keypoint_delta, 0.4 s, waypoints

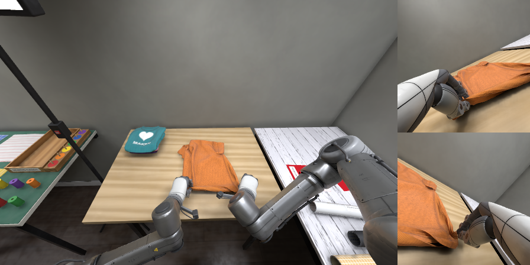R 216 641 353, 18 94 29, 48 -34 81, 0, tips 19 52 132, 26 58 136, 6 54 134, -11 52 131. L -44 641 347, 23 91 36, 3 36 -93, 0, tips 18 -46 133, 25 -62 136, 7 -61 136, -11 -55 132. Base. Camera 675, 0 65 76, 100 0 0

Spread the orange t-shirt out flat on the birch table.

R505497504489505484495503496t498488503i499504500m500508502r500511500 L504495506491510472491504499t498512502i500496500m500495500r500489500 B500500500
